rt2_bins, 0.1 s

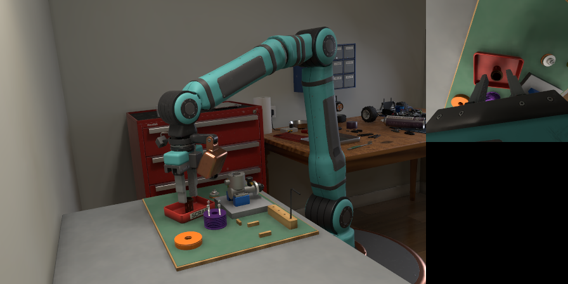R 626 213 60, 0 0 -100, -73 -69 0, 40. Camera 803 1072 372, -28 -94 -20, -95 30 -8

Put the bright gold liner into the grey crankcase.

0 119 121 135 128 128 128 163
